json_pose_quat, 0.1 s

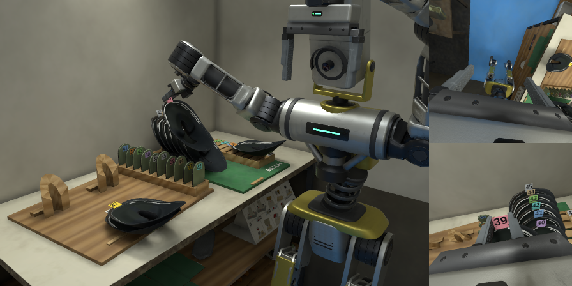R -14 -722 325, 3 -82 -57, -100 -4 0, 31. L 395 84 531, 0 0 -100, 0 -100 0, 110. Base. Camera 1032 366 628, -74 -60 -31, -63 78 1
{"right": {"position": [-0.014, -0.722, 0.325], "rotation": [0.321, 0.640, -0.614, 0.333], "gripper": 0.031}, "left": {"position": [0.395, 0.084, 0.531], "rotation": [0.001, 1.000, 0.001, 0.000], "gripper": 0.110}, "base": [0.000, 0.000, 0.000]}

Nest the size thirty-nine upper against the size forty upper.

{"right": {"position": [-0.063, -0.710, 0.301], "rotation": [0.321, 0.635, -0.620, 0.330], "gripper": 0.021}}
